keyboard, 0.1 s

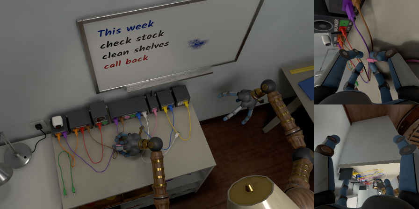R 532 1660 870, -50 86 -6, -52 -36 -77, 195, tips 0 -110 179, 109 0 179, 0 109 179, -109 0 179. L -158 1725 650, -76 62 21, 61 56 57, 35, tips 0 27 178, 27 0 179, 0 -27 179, -27 0 178. Base. Camera 1755, 4 88 47, 100 -4 0

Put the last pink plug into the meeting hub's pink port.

L> f1 x3 thumb 0 -2 0 index -3 0 0 middle 0 3 0 ring 2 0 0
